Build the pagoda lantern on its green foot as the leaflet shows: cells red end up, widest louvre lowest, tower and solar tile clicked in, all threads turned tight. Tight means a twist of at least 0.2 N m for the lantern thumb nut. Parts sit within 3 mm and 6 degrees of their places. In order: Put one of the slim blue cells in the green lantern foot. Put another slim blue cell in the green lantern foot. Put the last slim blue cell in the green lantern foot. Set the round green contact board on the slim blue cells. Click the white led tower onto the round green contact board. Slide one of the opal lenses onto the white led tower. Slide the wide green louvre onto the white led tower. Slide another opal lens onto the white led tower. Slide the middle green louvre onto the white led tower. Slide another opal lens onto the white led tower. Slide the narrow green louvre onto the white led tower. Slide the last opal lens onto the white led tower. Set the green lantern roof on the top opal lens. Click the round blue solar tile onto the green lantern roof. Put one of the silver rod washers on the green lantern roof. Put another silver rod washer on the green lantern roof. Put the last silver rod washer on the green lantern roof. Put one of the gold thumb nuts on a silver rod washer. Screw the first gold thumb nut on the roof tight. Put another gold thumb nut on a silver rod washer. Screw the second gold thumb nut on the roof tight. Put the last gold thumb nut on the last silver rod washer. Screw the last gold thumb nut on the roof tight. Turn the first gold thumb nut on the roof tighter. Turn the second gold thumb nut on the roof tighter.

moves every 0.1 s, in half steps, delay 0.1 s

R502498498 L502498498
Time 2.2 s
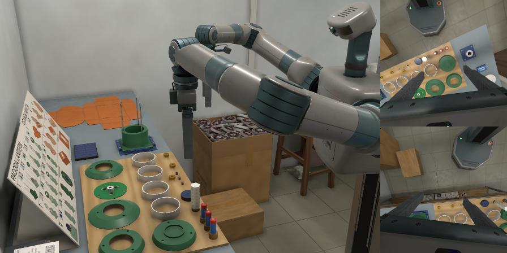C522 R514630632500600500503500400128e569575696 L495620502500600500503500400128e541565431

R502494500 L502494498
R502482500e496486499 L502484498e496488503
R502466500e496468499 L504468499e496472503
R504450497e496450499 L504450499e498454502
R504436497e495442497 L504436499e499444504
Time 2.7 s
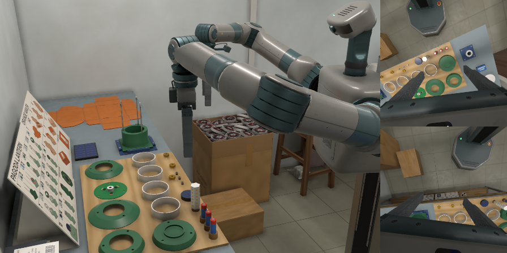C522 R514627632500600500503500400128e569571696 L495617502500600500503500400128e541561432

R504430497e495440497 L504430497e499440504
R502432498e495440497 L502432498e499440504
R502438498e495442497 L502438498e496444503
R502440498e495442497 L502440500e496444503
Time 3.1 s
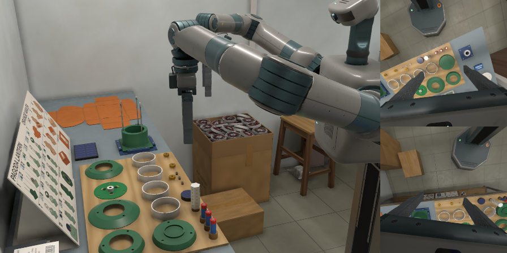C522 R514616632500600500503500400128e569562696 L495607502500600500503500400128e541552432

R502438500e495440497 L502440500e496444503
R504438499e496440499 L504438499e496444503
R504438499e496440499 L504440497e498442502
R504440497e495440497 L504440497e498444502
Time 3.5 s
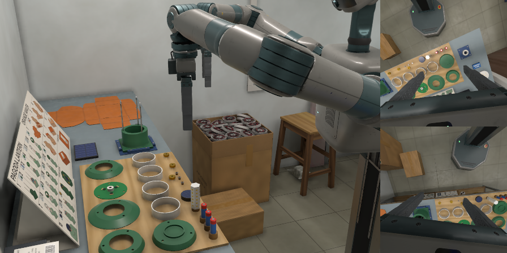C522 R514607632500600500503500400128e569552696 L495597502500600500503500400128e541542432

R502444498e495444497 L502446498e498446502
R502456498e496450499 L502456498e496454501
R502472498e496466499 Le496470501
hold
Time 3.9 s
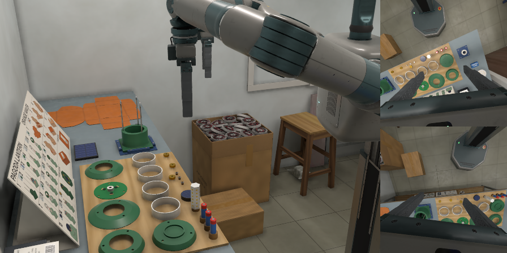C522 R514599632500600500503500400128e569545696 L495590502500600500503500400128e541535432

hold
L502496500
hold
hold
hold
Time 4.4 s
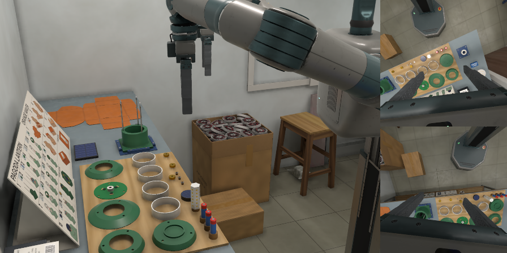C522 R514598632500600500503500400128e569543696 L495588502500600500503500400128e541533432

B503500503
B511502514
B523504529
B535506542
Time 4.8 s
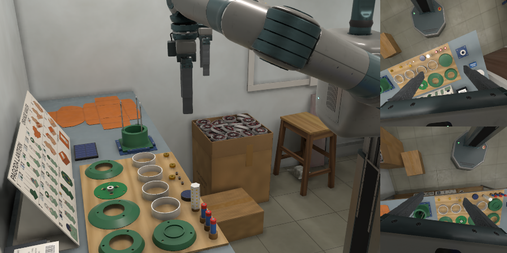C522 R508598627499600499507499400128e558543692 L494587496500600499507499400128e541533427

B542508551
B544509553
B540508549
B532505539
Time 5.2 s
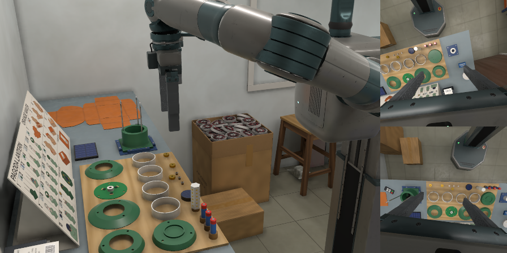C522 R481599604501600500520500402128e529543679 L483589472501600500520500402128e542534414

B519503525
hold
hold
hold
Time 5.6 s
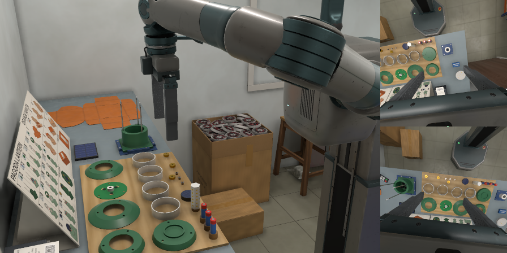C522 R473598593500600500526500403128e511543669 L483588462500600500526500403128e545533404

hold
hold
hold
hold
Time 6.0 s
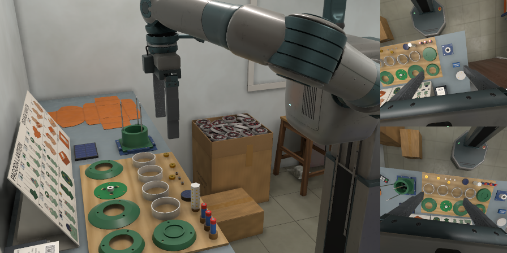C522 R472598593500600500526500403128e511543668 L482589462500600500526500403128e544533405

hold
hold
hold
hold
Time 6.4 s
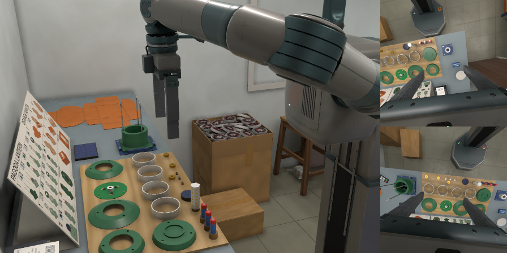C522 R473598594500600500526500403128e511543668 L483588463500600500526500403128e544533405

L502500498
hold
hold
R509504490500502502500 L511498490500498500500
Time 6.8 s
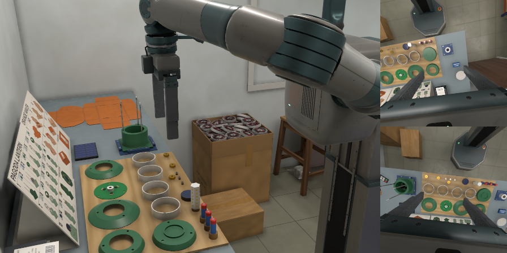C522 R472598593500600500526500403128e511543668 L483588463500600500526500403128e544533405

R513514478500506502500 L518498477500494500500
R523534454499514504500 L535498452500488500500
R531552430499522504500 L551498425500482500500
R542570410499528506500e455494449 L565498402500478500500
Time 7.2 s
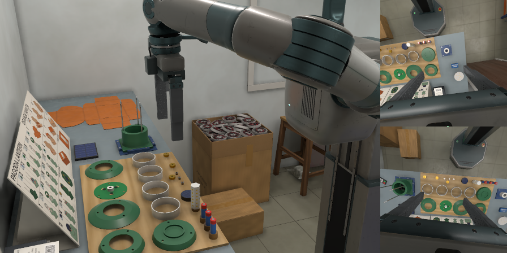C522 R474603588498600500520500402128e508543666 L487588457500600500531500405128e549534400

R548578399499532508500e447490436 L573498391500476500500
R551584392499534508500e439488423 L579500386500474500500e600520431
R551584392497536509500e433492410 L581500385500472500500e603522435
R551586392497536509500e428496394 L581498385500472500500e605526438
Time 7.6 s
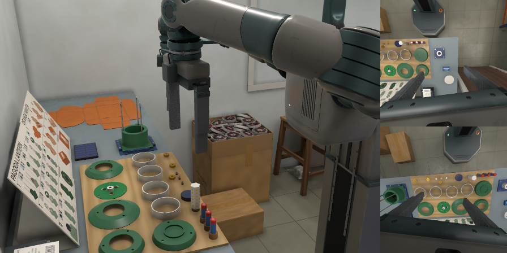C522 R482616571494600501501501400128e499541655 L498588439500600500544500410128e565537388

R552586394499534508500e426500380 L579498386500472500500e602530445
R552586394499534508500e425506366 L579498386500472500500e601534451
R550586395499534508500e427514354 L581498385500472498500e600536457
R550586395500536510500e432522343 L581500385500472498500e599538461
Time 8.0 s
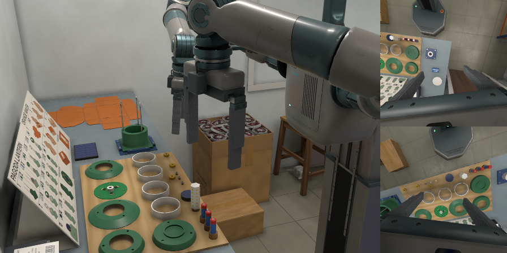C522 R489630554489599503482501402128e487541634 L510588420499600500557501418128e582543379

R550586395500536510500e438532334 L581498385500472498500e596536468
R552586396501534508500e449540324 L577498390498474500500
R552586396501534508500e459548324 L572498397498474500500
R552586396501534508500e471558322 L561498415498478500500
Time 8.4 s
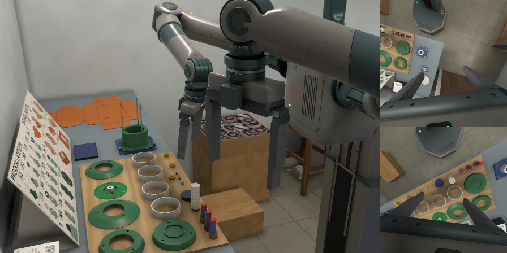C522 R497644537486599507463501407128e478546606 L522588402499600500569501428128e598549374

R550586399501536508500e482564329 L547498438500484498500
R549582403501534508500 L528496463
R544578412501532508500
R535568429501524506500 L506496497498498500500
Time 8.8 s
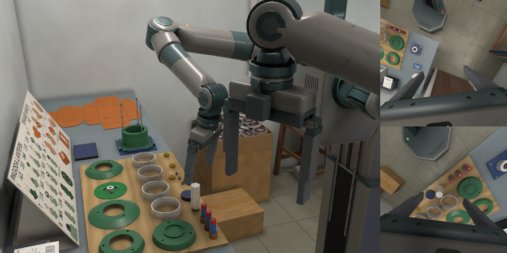C522 R504657521483598512446501416128e476556579 L528588393500600501574501433128e605552373

R526558451501516504460
R518552473500510502460
R510550488498504502460
R504540497498502500460
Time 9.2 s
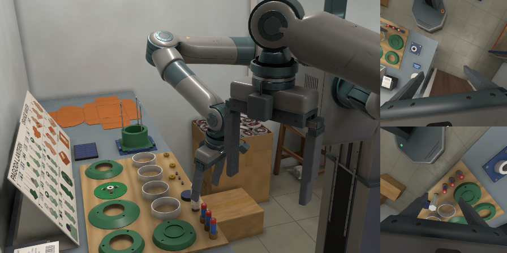C522 R507666514482597514439501420088e477563569 L528588393500600500574500433128e605552373

R502524502498500500460
R500508502498500500471
R502500502
L503498504
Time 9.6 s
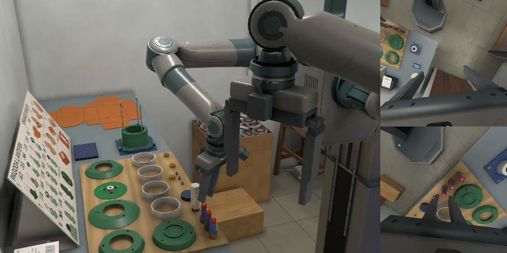C522 R507670514482597514439500421031e477567568 L528588393500600500574500433128e605552373

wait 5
R503498504 L503496506
hold
hold
L503496506
hold
hold
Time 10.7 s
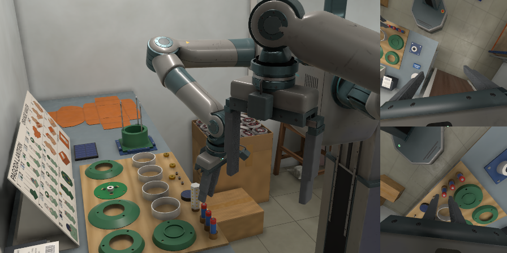C522 R508670514482597514439500421031e477567568 L528588394499600500574500433128e605552373

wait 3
R500510502
R498522502
R498536502
R498542502
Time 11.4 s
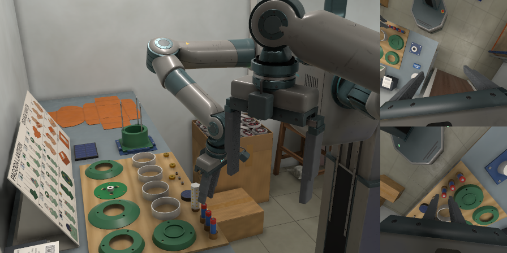C522 R507673514482597514439500421031e477569568 L528588394499600500574500433128e605552373

R500540502
R500536502e502522489
R502524502e504514487
Re501508496
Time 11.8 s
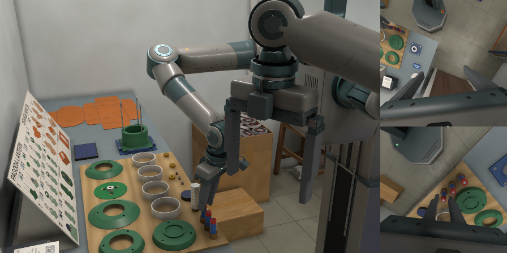C522 R507678514482597514439500421031e477573567 L528588394500600500574500433128e605552373

R500504502500500500500
R501500504
hold
R500498502500500500470
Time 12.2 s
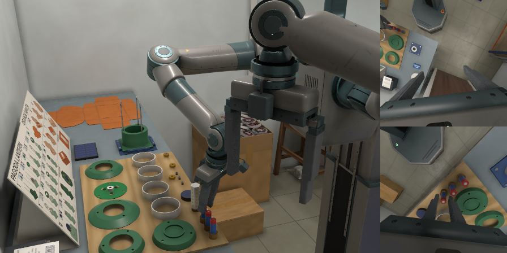C522 R507680514482597514439500421031e477574567 L528588394500600500574500433128e605552373

R502498502
hold
hold
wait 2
R500482502
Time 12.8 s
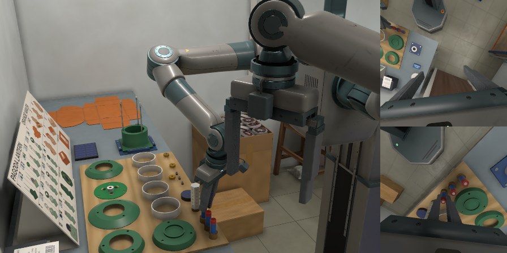C522 R507680514482597514439500421017e477574567 L528588394500600500574500433128e605552373

R500462502
R500434502
R501410504
R499388508
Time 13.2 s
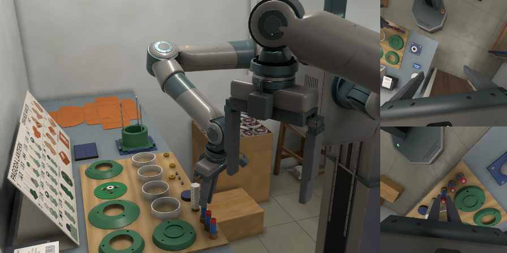C522 R507671514482597514439500421017e477568568 L528588394500600500574500433128e605552373

R493374519e504404536
R479384548e501408567
R464402577500502500500e498420600
R450428605e497442630
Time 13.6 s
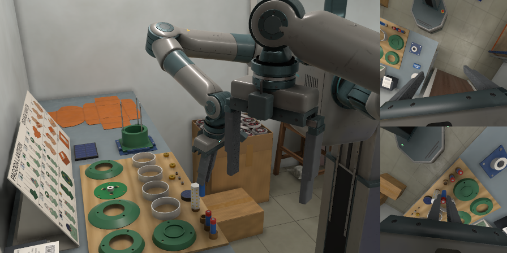C522 R504653520482597514439500421017e477553578 L529588393499600500574500433128e605552373

R443446621
R438458630502502500500
R438464632502504500500
R438466632e525484662
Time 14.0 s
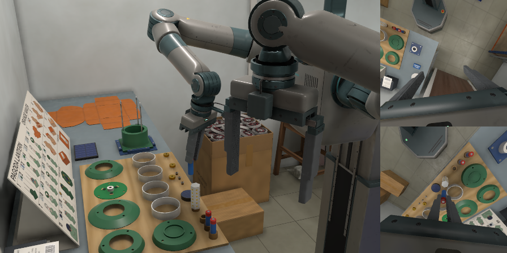C522 R496646536483598513438500421017e477548596 L528588394500600500574500433128e605552373

R438466632e536484658
R438468632e545488661
R437468632500502502500e554492655
R437468632
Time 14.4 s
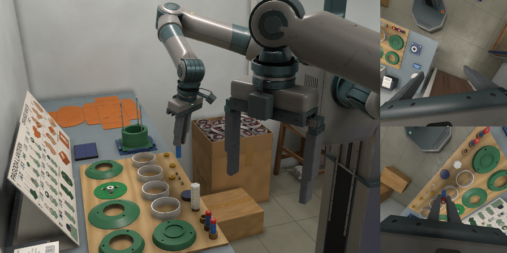C522 R485640560483598514437500422017e484545630 L528588394499600500574500433128e605552373

R437466634502504502500
R437466634
R437468634502504500500e575516624
R438468632e577516613
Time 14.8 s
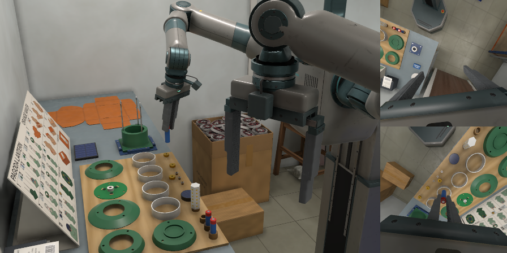C522 R475636578483597514436500423017e493546647 L528588394499600500574500433128e605552373

R438468632e578518603
R438466632500502502500e576524591
R437468632e572528581
R437466632502504502500e566526570
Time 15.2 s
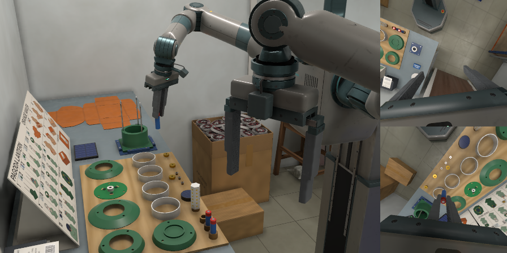C522 R465631599483598514435500424017e506549666 L528588394499600500574500433128e605552373

R437466632e560524559
R437466632e555520550
R437468632502502502500
R437468632
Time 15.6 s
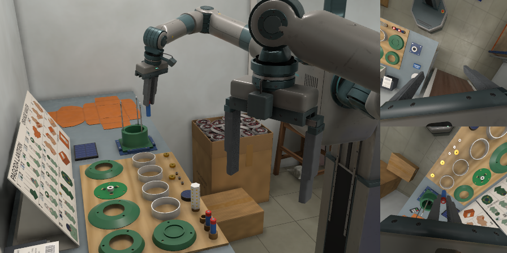C522 R455626620484598514434500425017e517554677 L528588394500600500574500433128e605552373

R437466632500504502500
R437468632
R437472632
R437480632502502502500e507502505
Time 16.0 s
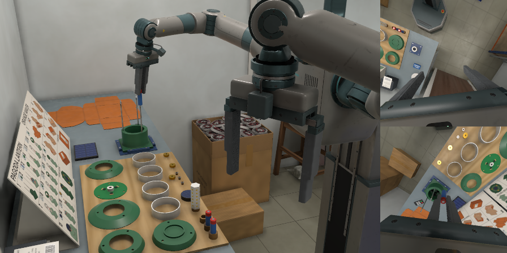C522 R443621644484598514433499426017e524558683 L528588394499600500574500433128e605552373

R437486632
R438492626502502502500
R442498617502502502500
R454506591
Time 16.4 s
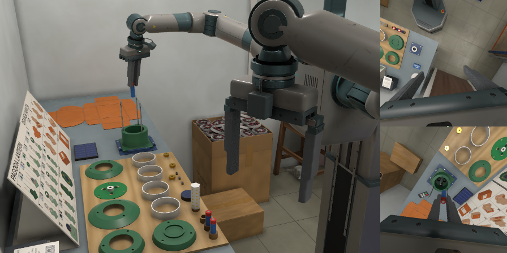C522 R435619662484598514433500426017e525558684 L528588394500600500574500433128e605552373

R470512562
R483510533
R492506513502502502500
hold
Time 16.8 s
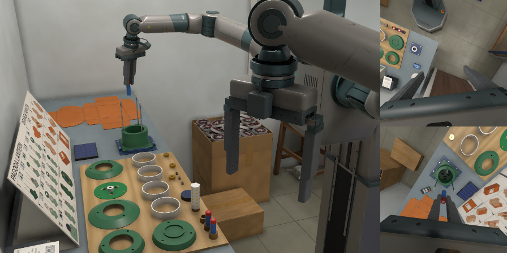C522 R429621672484598515432500427017e523559683 L528588394500600500574500433128e605552373

hold
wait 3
R504496497
hold
hold
